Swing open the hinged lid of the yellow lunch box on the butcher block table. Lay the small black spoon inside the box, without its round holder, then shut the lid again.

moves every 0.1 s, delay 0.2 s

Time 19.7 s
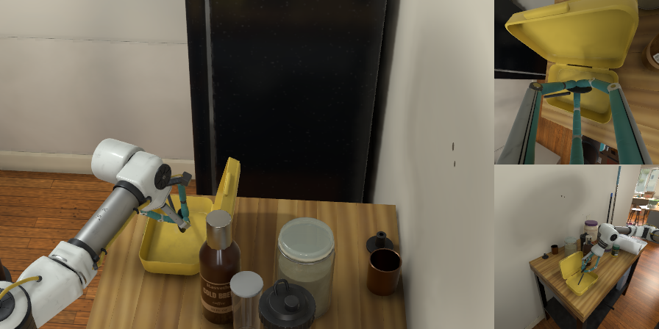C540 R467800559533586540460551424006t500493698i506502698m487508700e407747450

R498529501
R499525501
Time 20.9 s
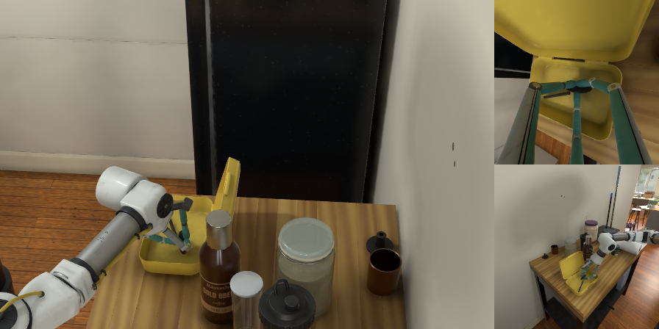C540 R467814559533586540461551424006t500493698i506502698m487508699e405753451

Rt500499500i501501500m499501500
Rt500498500i502502500m499501500
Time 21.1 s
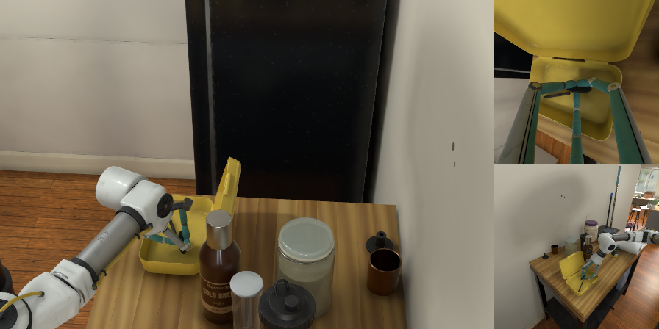C540 R467814559533586540461551424007t500492698i506502698m486508700e405753451

Rt500497500i502502500m498501500
Rt500493500i506505500m496502499
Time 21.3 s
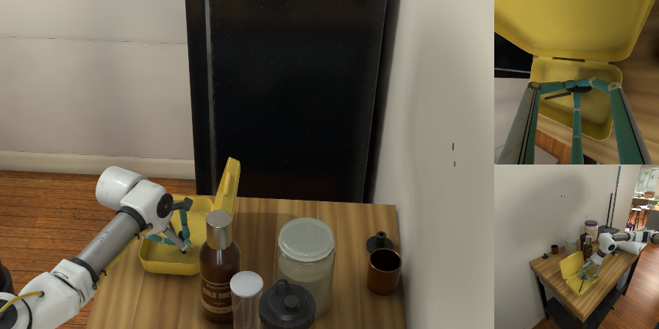C540 R467814559533586540461551424010t500492698i507502698m485510700e405753451

Rt500487501i512508501m491504500
Rt500488501m493503500
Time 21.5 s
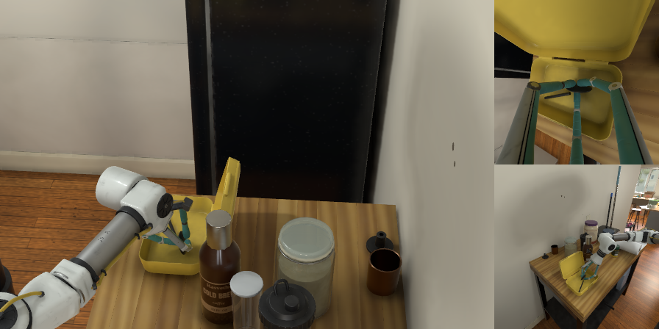C540 R467814559533586540461551424015t500488698i510504698m484511700e405753451

Ri507505501m497501500
hold
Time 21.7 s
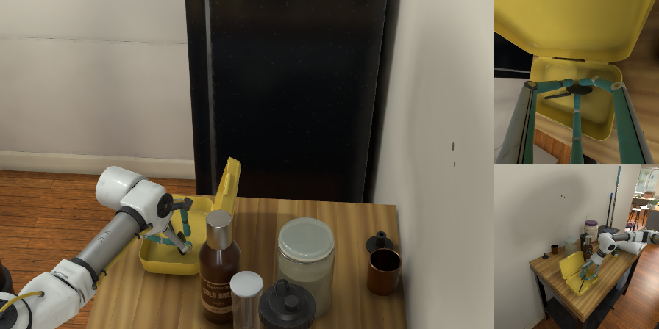C540 R467814559533586540461551424029t500481699i516509699m479513699e405753451

Ri501501500
R499498501
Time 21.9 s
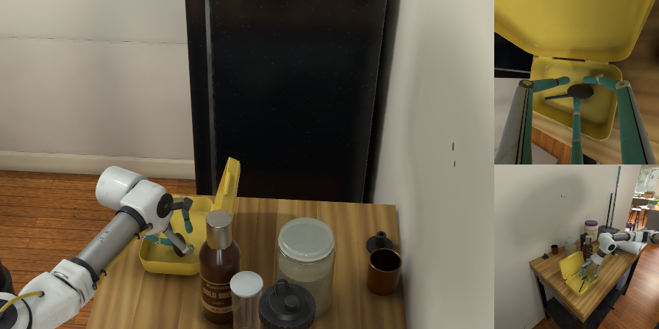C540 R467814559533586540461551424036t500476699i520511699m477513700e405753451

R498492500
R497485498
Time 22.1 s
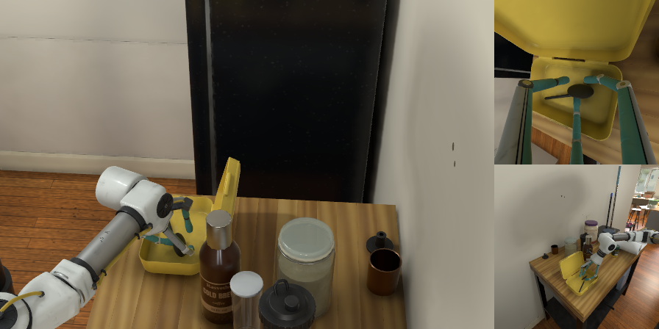C540 R467814559533586540461551424036t500476699i521512699m478513699e405753451

R496476498
R496470498
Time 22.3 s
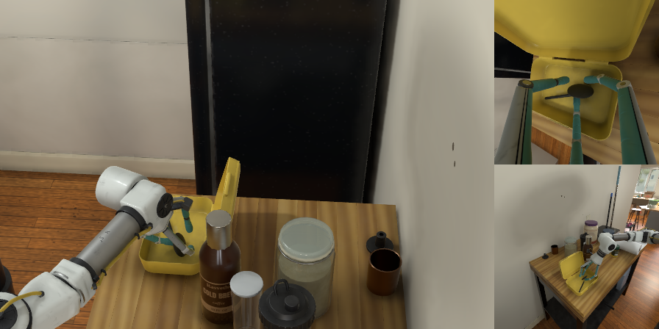C540 R467812559533586540461551424036t500476699i521512699m478513699e405752450

R498462501
R500458503m501499500
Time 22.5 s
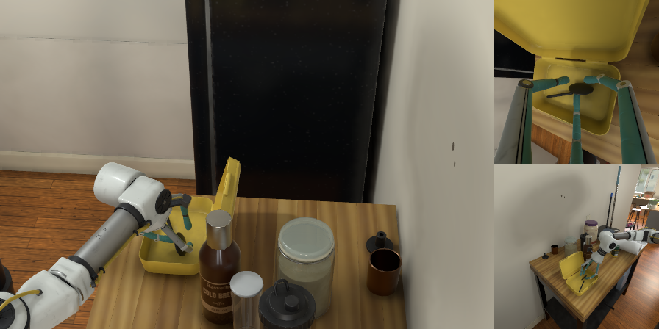C540 R466809558533586540461551424036t500476699i521512699m478513699e404750449

R502459505
R502464505
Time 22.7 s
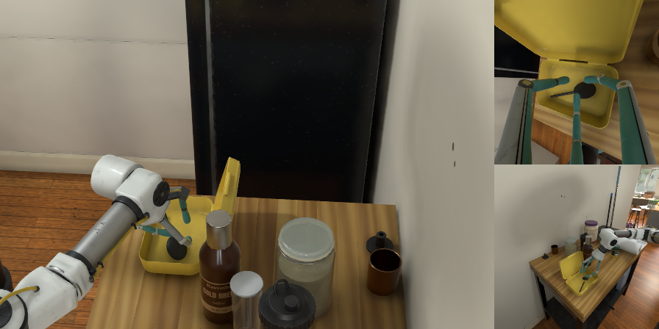C540 R466801558533585540461551424036t500476699i521512699m478513699e405748450

R501477503
hold
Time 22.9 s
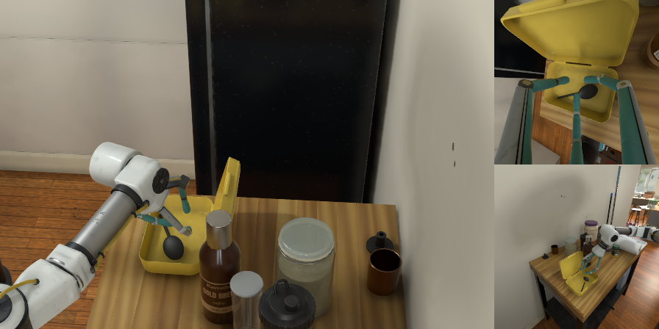C540 R467796559533585540461551424036t500476699i521512699m478512699e407745450

hold
hold
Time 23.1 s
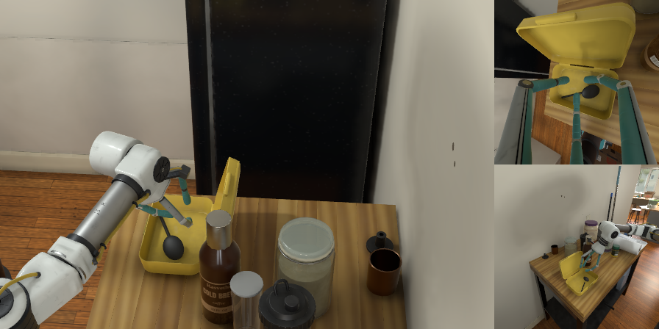C540 R467792559533586540460551424035t500476699i521512699m479512699e408744451

R500485504496502500500t500496500i503502500m497501500e509488506
R503470506491503500500t500490500i508505500m493504500e521475515
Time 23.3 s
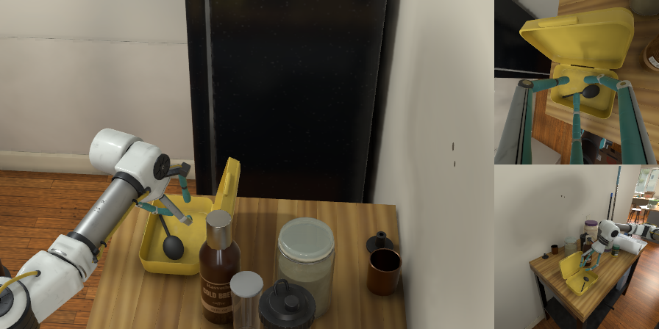C540 R467792559533586540460551424036t500476699i521512699m479512699e408744451

R512453510487505501500t500486500i512507500m488507500
R523446511484507501500t500484500i515508500m486509500
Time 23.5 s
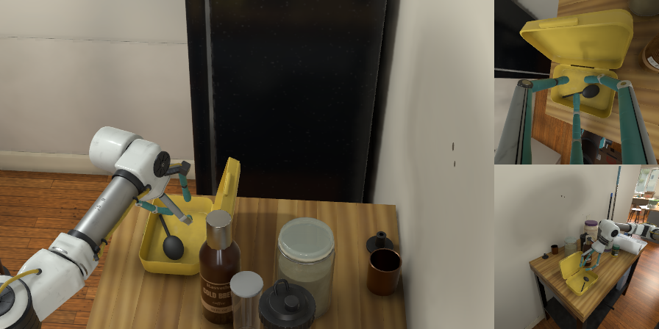C540 R467788559533587537459548422043t500472699i524514699m476514699e411741453

R535445513482508501500t500486500i513507500m487508500
R543450513481508501500
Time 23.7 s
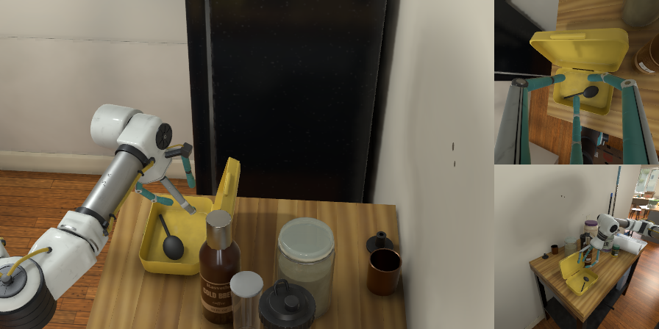C540 R471780560534590528456541420063t500461699i533519699m467519699e418734459

R550463515481507501500m496502500
R551478514482507501500
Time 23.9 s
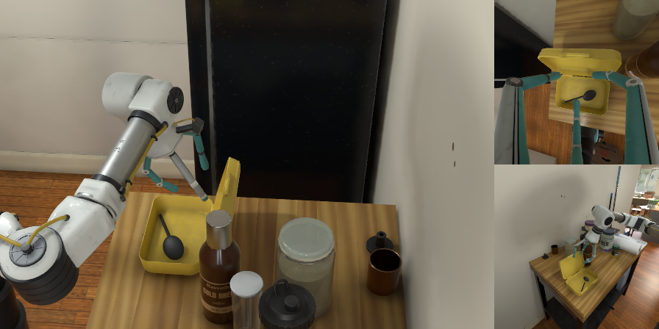C540 R480769562534593513451529418081t500453699i540523699m460524699e425725469

R540503511487505502500
R525525506492504503500
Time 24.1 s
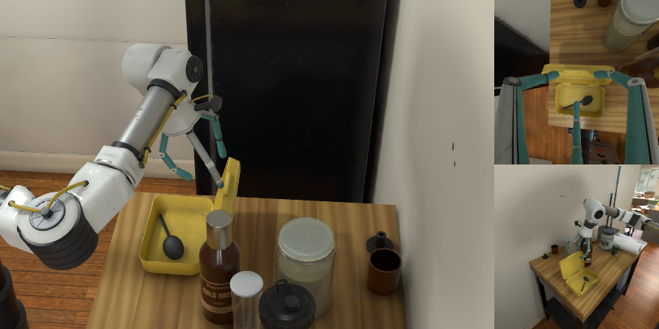C540 R487766564533594505449522417081t500453699i541523699m459524699e431719480

R512540501497502503500
R505541499500500503500
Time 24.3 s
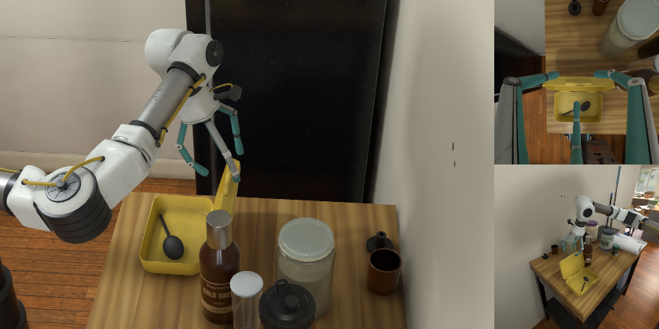C540 R493771565531595497446515417081t500453699i541523699m459524699e434719487

R494530500
R481515502500500499500
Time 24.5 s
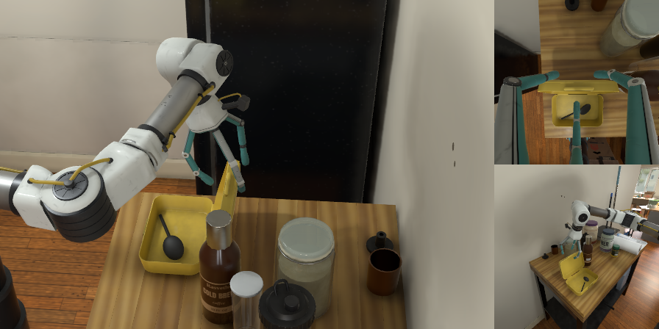C540 R494777564529596497445514418081t500453699i541523699m459524699e434722487

R468500504500500496500
R460492505499500494500
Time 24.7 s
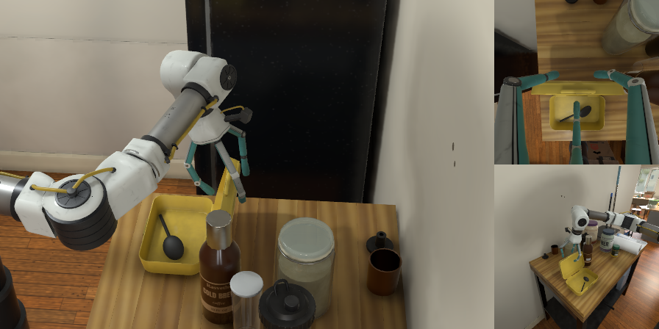C540 R492781564529596498445514417081t500453699i541523699m459524699e434724486

R454493506499500493500
R450497506499500491500t500501501i499501500
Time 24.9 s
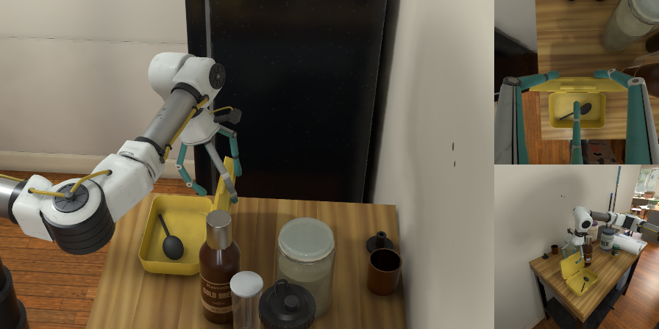C540 R484779565533594498446517417082t500452699i541523699m459524699e433724484

R447505506499500489500
R445513506498500486500
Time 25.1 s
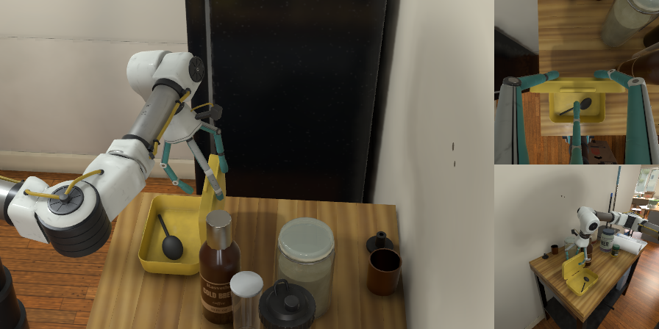C540 R478779565537593497447519417082t500452699i541523699m459524699e432723482

R447524506498500484500
R451532506498500483500
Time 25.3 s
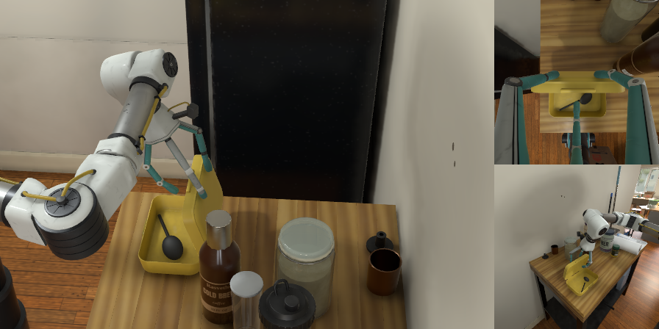C540 R470781566545589497449523417082t500453700i541524699m459524699e432723481

R459538505498500483500
R467540504498500484500e509510521
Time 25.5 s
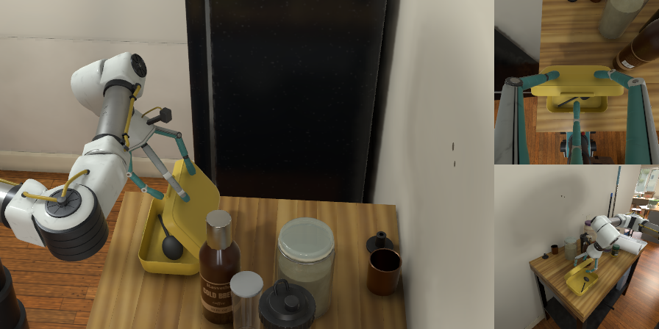C540 R462785567554584496451527417082t500453700i541524699m459524700e432725482

R476537504499500486500e509502524
R483532504499500489500e509494525
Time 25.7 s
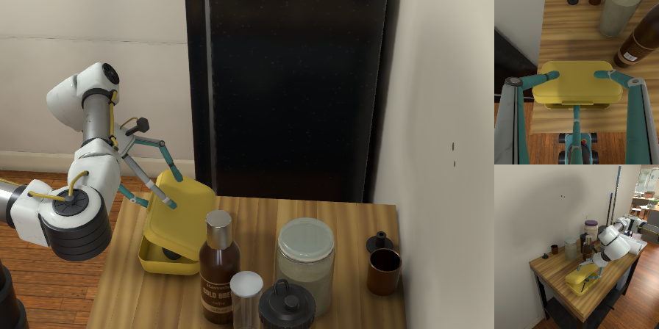C540 R456792567562578495454531417082t500453700i541524699m459524700e434728486

R489525502499500493500e507491519
R493520501499500496500e505487517
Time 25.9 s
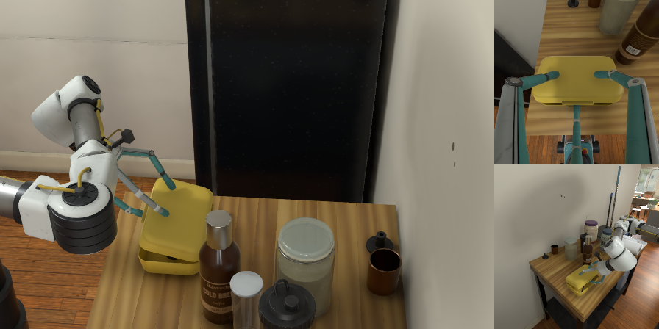C540 R453799568569572495457535417082t500453700i541524699m459524700e436727491

R496512501e503489509
hold
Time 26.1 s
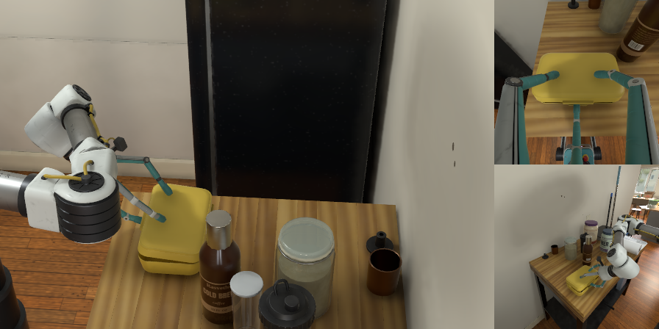C540 R452802568570571494458535416082t500453700i541524699m459524699e437725494

hold
Rm494503501
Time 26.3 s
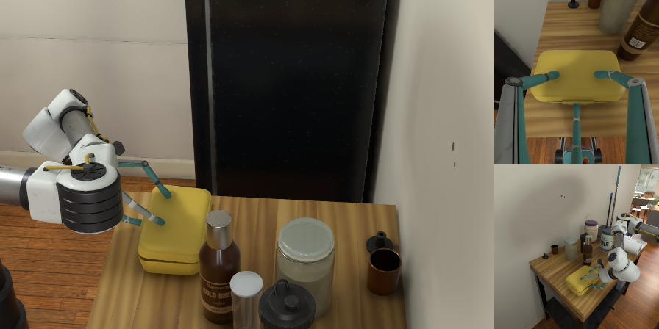C540 R452803568571570494458536416078t500453700i541524699m464521699e437723496

Rm493504501
R499501500t500498499i501501500m490505501
R490500501500500501500t500493499i506503500m484509501e500494504
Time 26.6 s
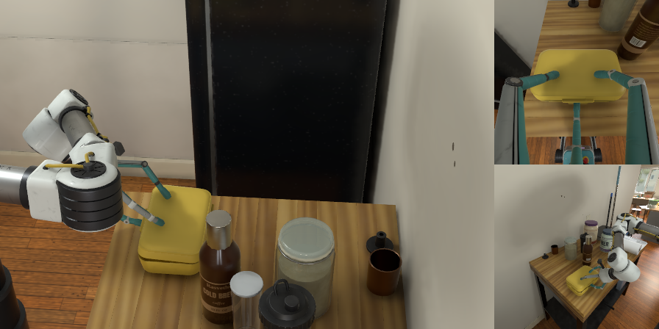C540 R452803568571571495458535416078t500453700i541524699m464521698e437723496

R480497501500500502500t500489500i510506500m477513501e502484513
R473485502500500505500m474515500e500464512
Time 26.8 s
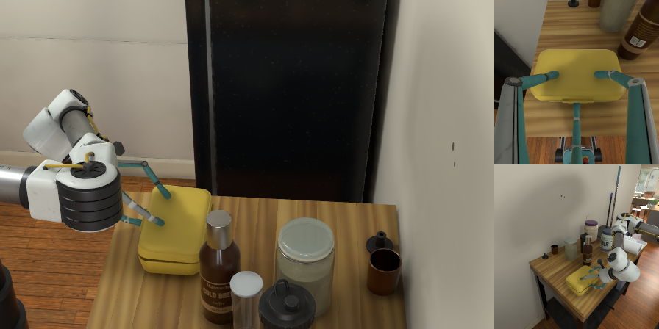C540 R451803568570571495458535417081t500450699i543525699m464521699e437723496

R473470502500500509500t500495500m495503500e494455502
R478455502501501512500m505497500e488453486
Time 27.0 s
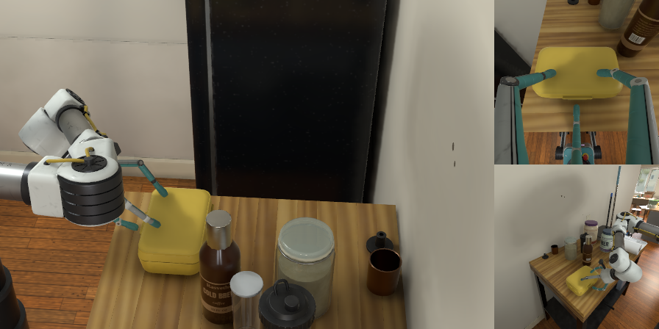C540 R446801568568573495457534416110t500442700i550529700m441534699e438719499

R483448502501500514500m508496500
R487445502501500515500
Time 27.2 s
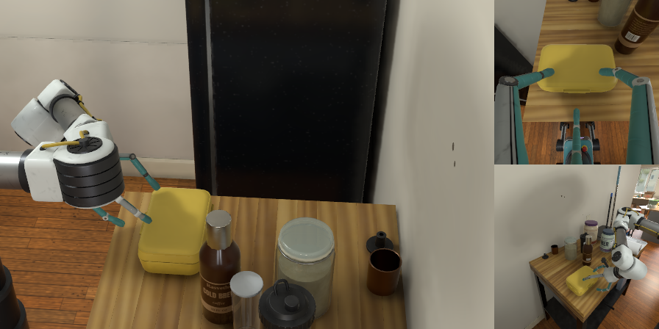C540 R441794568563578495454531417107t500441699i551530699m446531700e436710499

R489448502501500514500m502499500
R490456503501500512500
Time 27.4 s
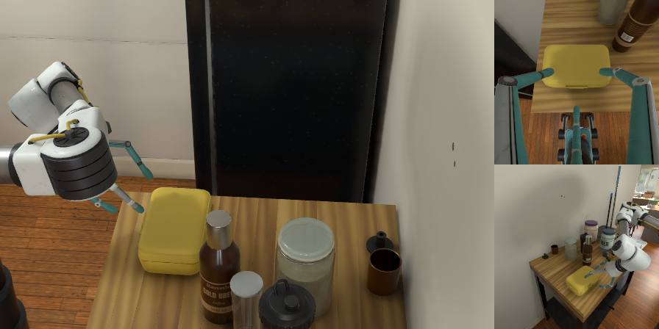C540 R440787568558582495452529417106t500441699i551530699m448530699e433704494

R492466503501500509500
R495480502
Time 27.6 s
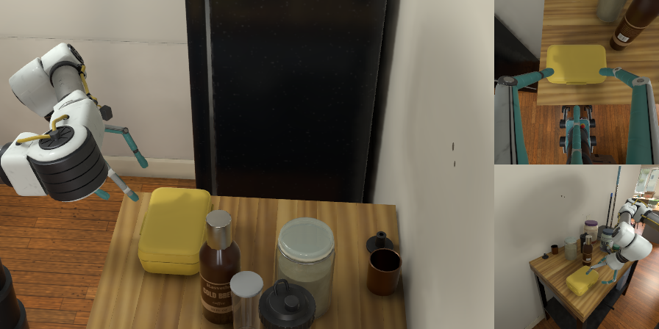C540 R437777568550587496450525417105t500441699i551530699m449530699e431700490

hold
R499497501
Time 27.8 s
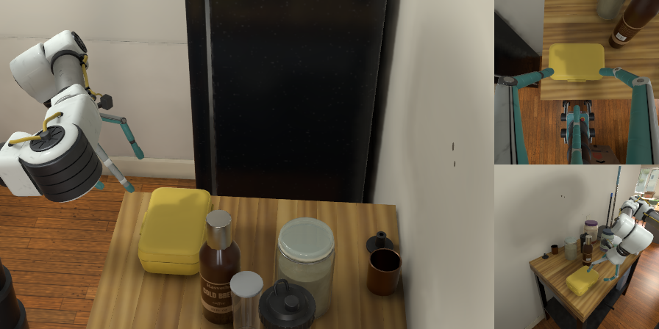C540 R436774568547588496449524417105t500441699i551530699m449530699e430699488

hold
hold
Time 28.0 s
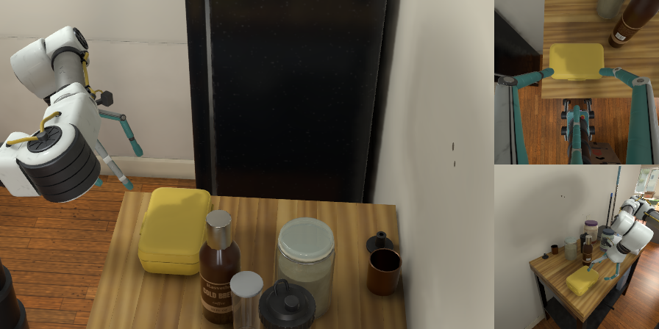C540 R436774568547588496449524417105t500441699i551530699m449530699e430699488

hold
hold
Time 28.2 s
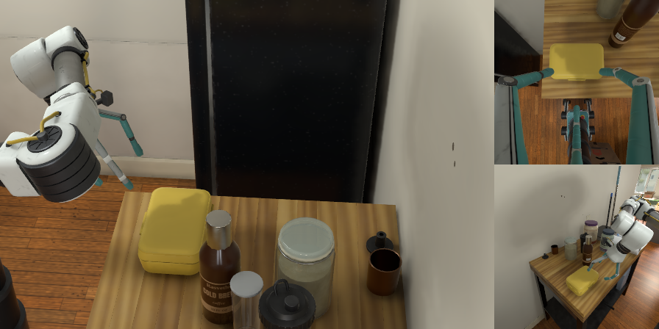C540 R436774568547588496449524417105t500441699i551530699m449530699e430699488

hold
hold
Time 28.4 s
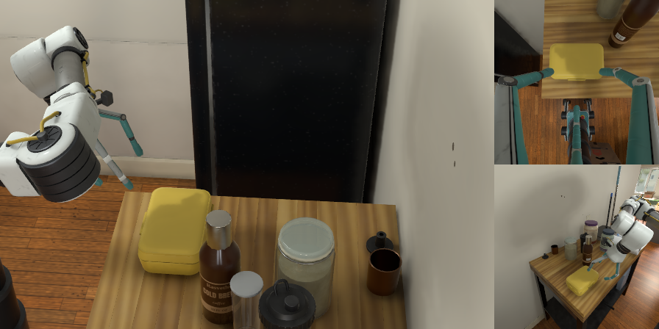C540 R436774568547588496449524417105t500441699i551530699m449530699e430699488

hold
hold
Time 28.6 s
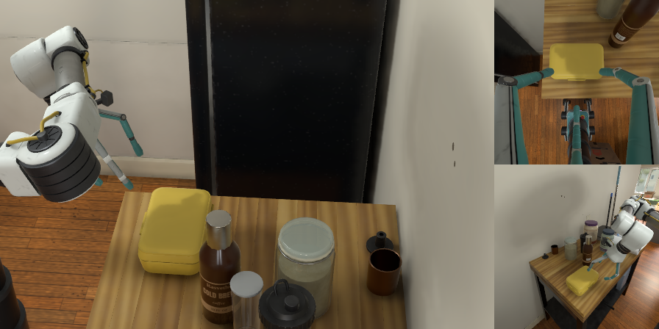C540 R436774568547588496449524417105t500441699i551530699m449530699e430699488

hold
hold
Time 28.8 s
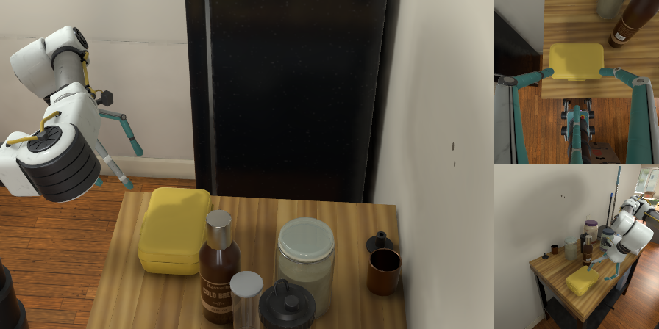C540 R436774568547588496449524417105t500441699i551530699m449530699e430699488

done
